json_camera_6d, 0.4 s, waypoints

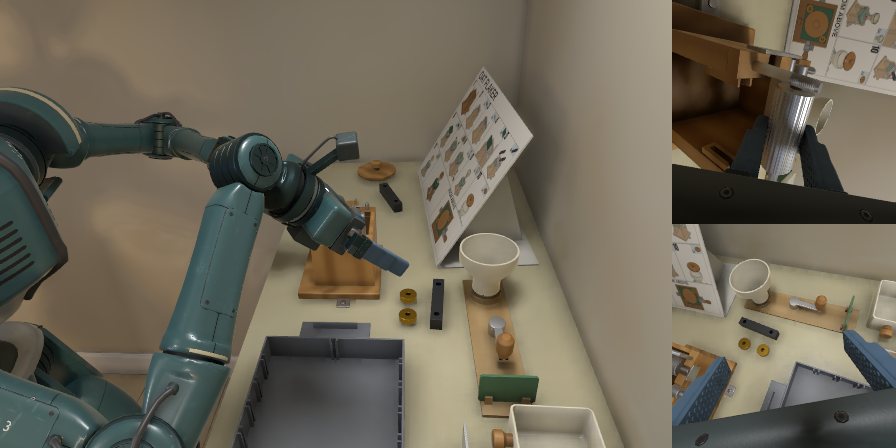R 50 23 685, 70 40 59, 40 46 -79, 110. L -4 -20 951, 87 45 19, 48 -71 -51, 31. Base. Camera 618, -8 -85 -52
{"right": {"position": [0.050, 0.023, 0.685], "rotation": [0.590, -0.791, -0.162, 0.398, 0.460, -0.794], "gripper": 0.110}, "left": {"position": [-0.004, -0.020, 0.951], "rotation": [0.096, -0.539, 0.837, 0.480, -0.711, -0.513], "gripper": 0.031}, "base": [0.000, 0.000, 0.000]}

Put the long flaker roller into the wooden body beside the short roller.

{"right": {"position": [0.050, 0.022, 0.685], "rotation": [0.590, -0.791, -0.162, 0.398, 0.460, -0.794], "gripper": 0.110}, "left": {"position": [-0.005, -0.007, 0.960], "rotation": [0.115, -0.533, 0.838, 0.483, -0.708, -0.516], "gripper": 0.001}, "base": [0.000, 0.000, 0.000]}
